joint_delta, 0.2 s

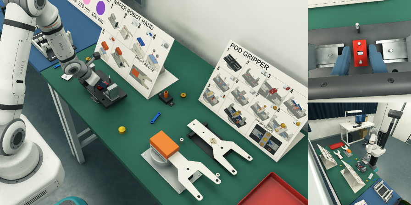R joints -29 38 130 43 -22 165, 521 192 73, 53 0 -85, 0 -100 0, 31. Torso joints 605. Base. Camera 24 -737 1142, 42 49 -76, 75 -66 0

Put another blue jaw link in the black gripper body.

R500453506582529413500 B500500500
